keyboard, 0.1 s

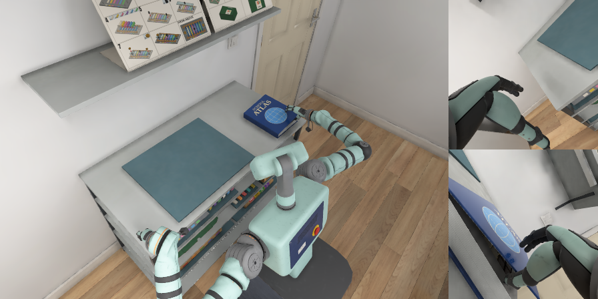R 419 1070 1259, -31 79 53, -71 -57 42, 52, tips 12 6 105, 18 71 105, 3 71 105. L -213 938 406, 0 100 0, 79 0 -61, 81, tips 13 10 103, 18 -89 104, 3 -90 105. Base. Camera 1134, 2 74 67, 100 -3 0

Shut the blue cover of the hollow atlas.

R> d2 s2 x2
